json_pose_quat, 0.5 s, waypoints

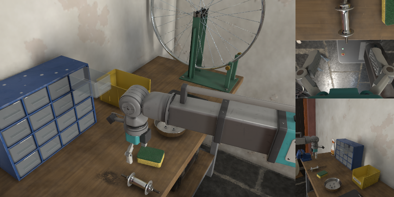R 173 -663 162, 0 0 -100, -100 -4 0, 70. Camera 612 -335 717, -70 -46 -54, -54 84 -1
{"arm": {"position": [0.173, -0.663, 0.162], "rotation": [0.000, -0.722, 0.692, 0.001], "gripper": 0.070}}

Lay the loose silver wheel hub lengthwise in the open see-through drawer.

{"arm": {"position": [0.173, -0.663, 0.066]}}
